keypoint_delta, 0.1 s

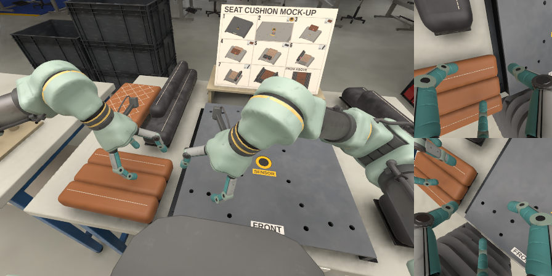R 2 373 247, -40 90 18, 90 42 -11, 100, tips 0 -58 146, 50 29 147, -50 29 147. L -173 400 319, 33 94 10, 93 -34 15, 101, tips 0 58 146, 51 -29 147, -51 -29 147. Base. Head 9 46. Camera 523, 0 72 69, 100 0 0

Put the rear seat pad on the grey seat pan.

R455511496501497504492497506t500500500i500499499m500500500 L423502492518486482512502515t500500500i500500500m500499500
